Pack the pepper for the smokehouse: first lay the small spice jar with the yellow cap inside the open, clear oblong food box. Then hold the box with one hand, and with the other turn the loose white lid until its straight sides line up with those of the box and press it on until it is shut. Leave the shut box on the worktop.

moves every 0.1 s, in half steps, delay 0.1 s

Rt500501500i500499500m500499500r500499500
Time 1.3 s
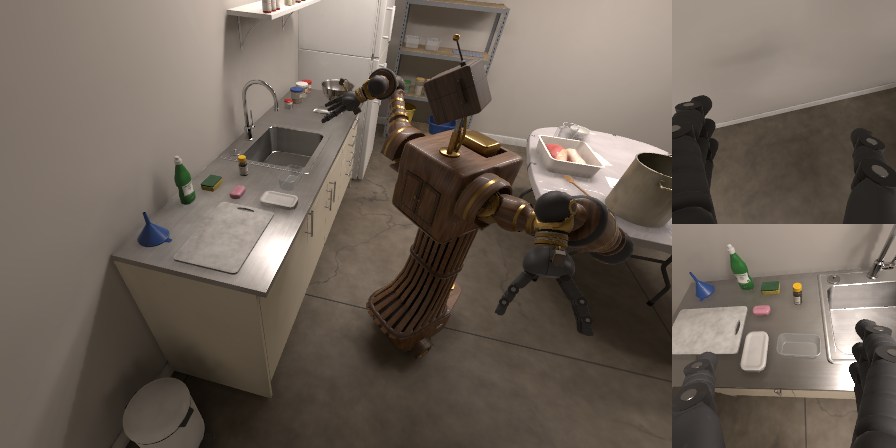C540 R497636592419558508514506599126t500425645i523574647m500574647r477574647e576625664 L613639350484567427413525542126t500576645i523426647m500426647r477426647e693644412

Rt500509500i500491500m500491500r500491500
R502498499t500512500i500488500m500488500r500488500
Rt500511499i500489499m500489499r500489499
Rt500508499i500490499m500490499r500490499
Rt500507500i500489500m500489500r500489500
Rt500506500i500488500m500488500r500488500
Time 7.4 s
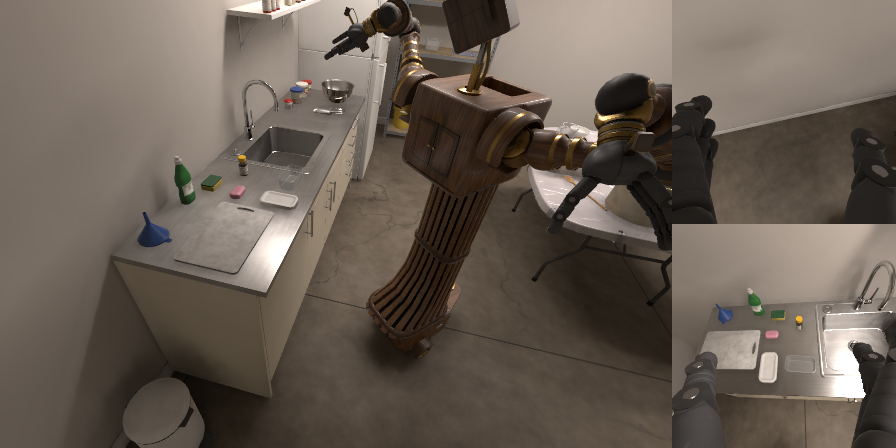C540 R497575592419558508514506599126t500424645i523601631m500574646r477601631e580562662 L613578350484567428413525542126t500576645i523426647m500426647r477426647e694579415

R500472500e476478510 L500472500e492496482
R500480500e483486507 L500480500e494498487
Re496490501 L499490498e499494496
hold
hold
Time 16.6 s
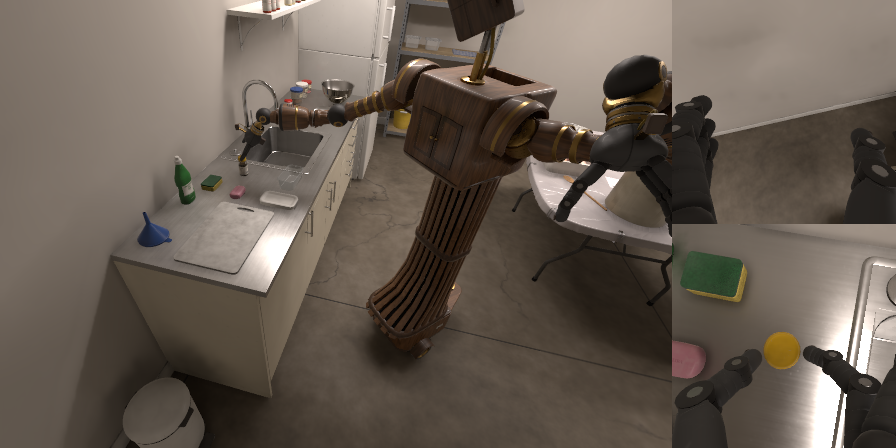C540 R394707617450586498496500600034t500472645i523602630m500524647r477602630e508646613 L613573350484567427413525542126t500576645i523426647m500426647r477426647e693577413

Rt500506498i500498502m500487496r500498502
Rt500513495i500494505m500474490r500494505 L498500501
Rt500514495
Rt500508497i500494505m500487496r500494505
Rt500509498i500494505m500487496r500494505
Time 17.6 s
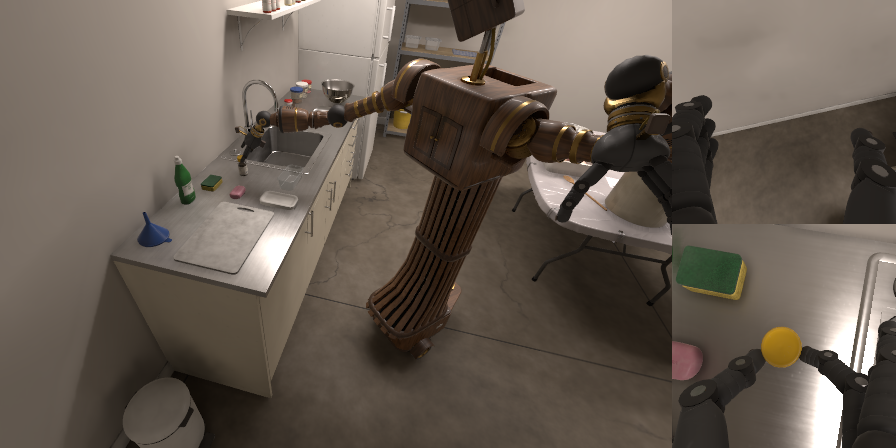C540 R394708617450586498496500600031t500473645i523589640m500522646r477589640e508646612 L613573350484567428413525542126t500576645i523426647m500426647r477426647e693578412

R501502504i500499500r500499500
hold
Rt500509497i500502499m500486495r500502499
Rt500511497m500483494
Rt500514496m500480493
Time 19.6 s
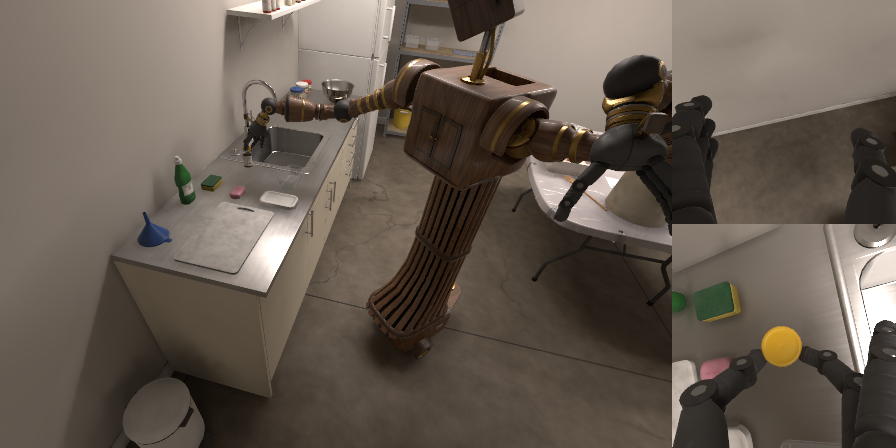C540 R403695621453588495540526588028t500475644i523587641m500521646r477587641e516645628 L613573350484567427413525542126t500576645i523426647m500426647r477426647e693578412

R527488498481530493500
R528488497482530491500
R530488497482528491500
R533488498482530491500
R534492493482530489500
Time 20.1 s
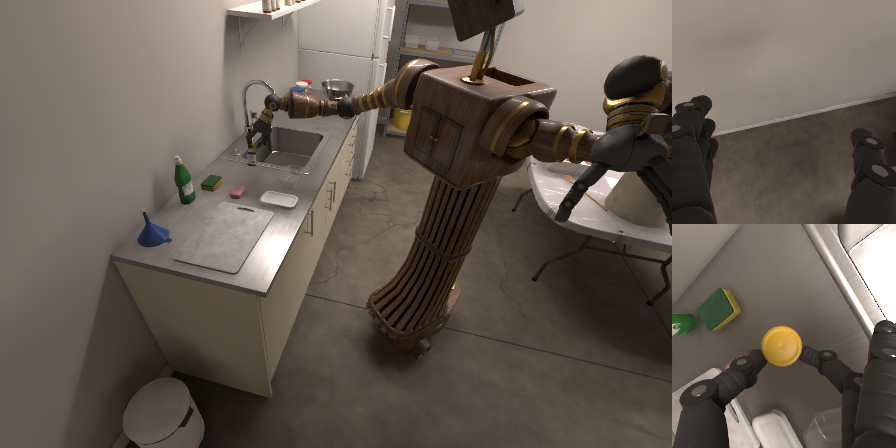C540 R410692620458590492565536567028t500475644i523587641m500521646r477587641e520643635 L613573350484567428413525542126t500576645i523426647m500426647r477426647e693578412

R534492489484530488500
R536492486486530488500
R537490486486530488500
R541492485485530486500
R543494484487530485500 L503500501
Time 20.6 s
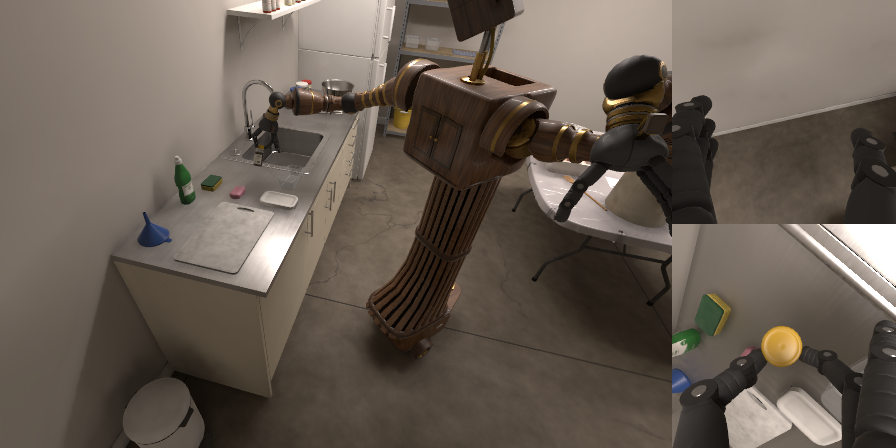C540 R419691617465593491583536542028t500475644i523587641m500521646r477587641e523640641 L612573350484567428413525542126t500576645i523426647m500426647r477426647e693578412

R546494485489530485500
R548494485489530485500 L504498501
R548496485491532484500 L500498500
R549500482492532482500
R548500480492530482500 L496500499
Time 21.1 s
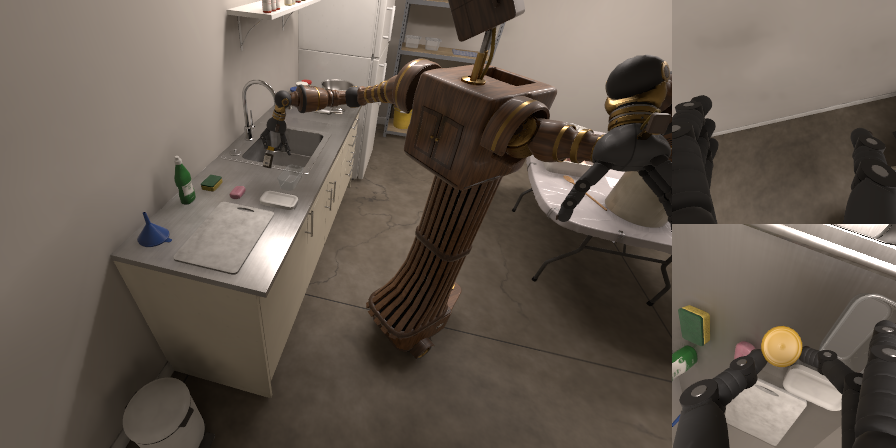C540 R432690612475596490596526512028t500475644i523587641m500521646r477587641e527635647 L614573350484567427413525542126t500576645i523426647m500426647r477426647e694577413

R553500481494530481500
R557500482496530480500
R559500481498530482500
R557500482500528481500
R546500485500522485500
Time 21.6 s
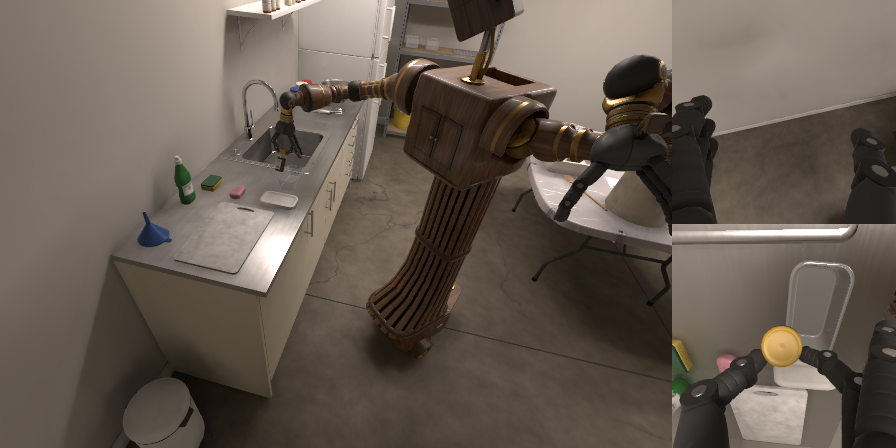C540 R449691606491599491597507479028t500475644i523587641m500521646r477587641e529628652 L613573350484567427413525542126t500576645i523426647m500426647r477426647e694577413

R530500490501516489500
R518498496500508494500 L500500500
R508498499499502496500
hold
R499498496
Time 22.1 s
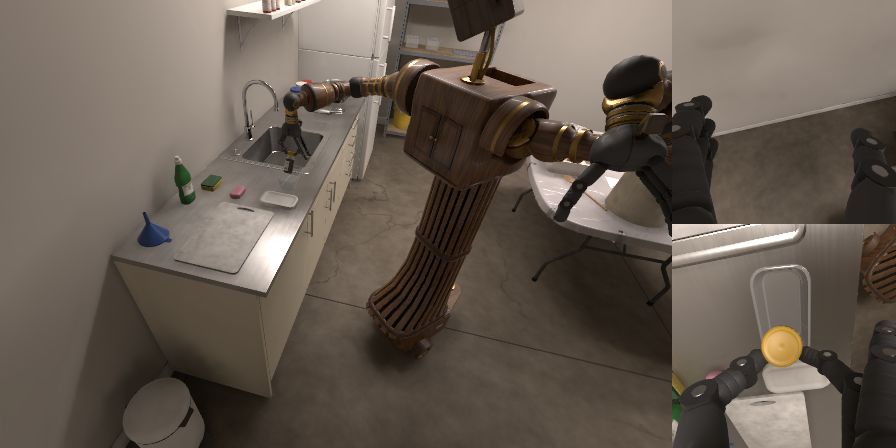C540 R455691605497600492595500469028t500475644i523587641m500521646r477587641e530627654 L613573350484567427413525542126t500576645i523426647m500426647r477426647e693578412

hold
hold
hold
L503498503
hold
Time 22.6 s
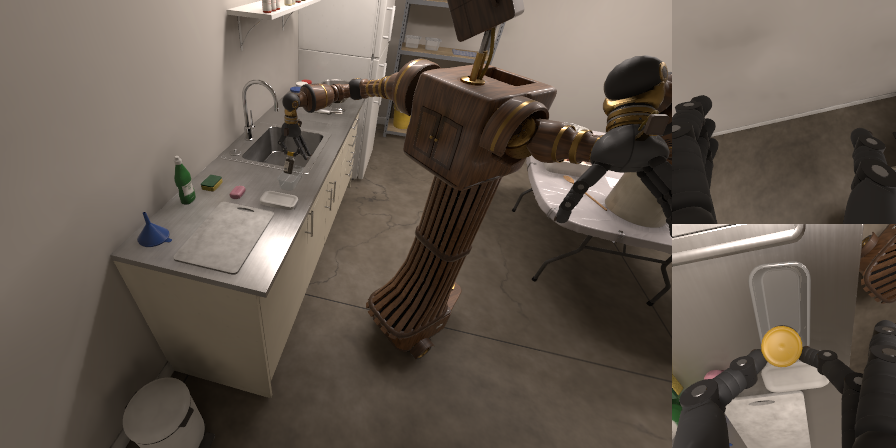C540 R455691604498600492595499469028t500475644i523587641m500521646r477587641e530628653 L613573350484567428413525542126t500576645i523426647m500426647r477426647e693578412

L498498501
L497500499
hold
hold
hold
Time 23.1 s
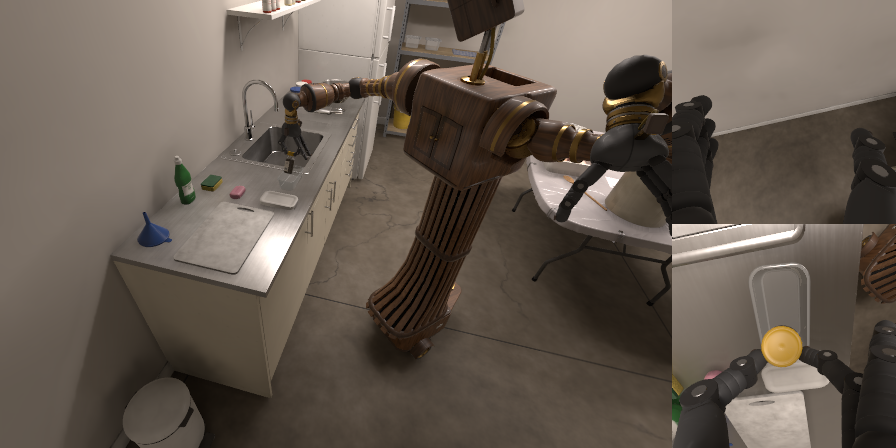C540 R455691604498600492595500469028t500475644i523587641m500521646r477587641e530627653 L612573350484567427413525542126t500576645i523426647m500426647r477426647e693577413

R502508499
R501520502
R497540503501500502500 L501498502
R495554504 L498498501
R496558508 L495500497
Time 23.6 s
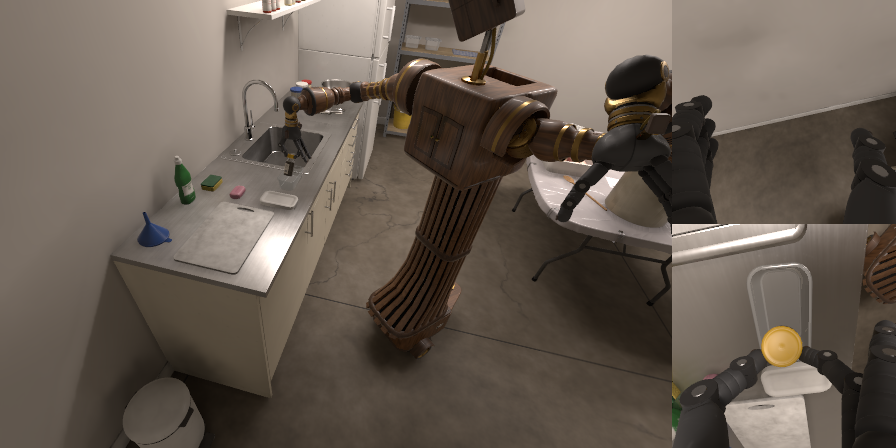C540 R455696604497600492595500469028t500475644i523587641m500521646r477587641e531633651 L614573350484567428413525542126t500576645i523426647m500426647r477426647e694577413

R500552513
R506542519
R510530524
R512526524
R507530517
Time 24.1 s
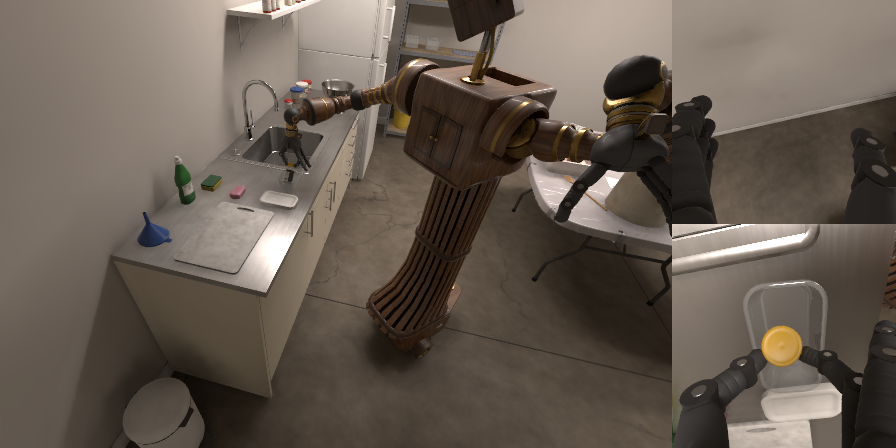C540 R455709610497600492595501469028t500475644i523587641m500521646r477587641e534639651 L613573350484567427413525542126t500576645i523426647m500426647r477426647e693577413

R501530510
R499526504
R500520500
R502514499
R502510499 L505498503
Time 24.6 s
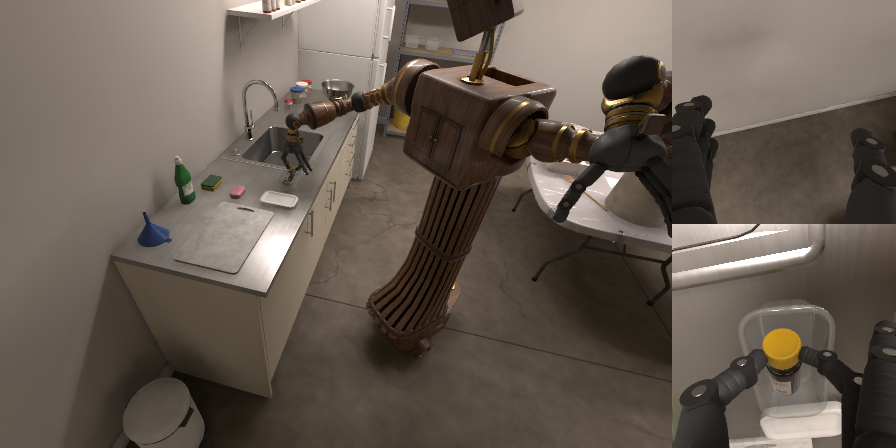C540 R456716612497600492595500469027t500476644i523587641m500520646r477587641e536642650 L612573350484567428413525542126t500576645i523426647m500426647r477426647e693577413

R499506496 L502500499
hold
hold
R500500500
L503498501
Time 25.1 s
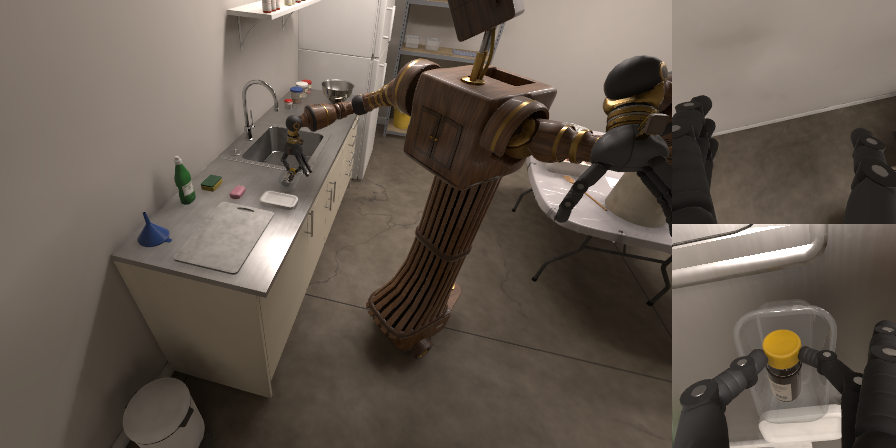C540 R456718611497600492595500469027t500476644i523587641m500520646r477587641e536644648 L613573350484567428413525542126t500576645i523426647m500426647r477426647e693578412

hold
hold
Rt500517495m500472488
Rt500508498i500501500m500487496r500501500
R501500502t500499500m500501500
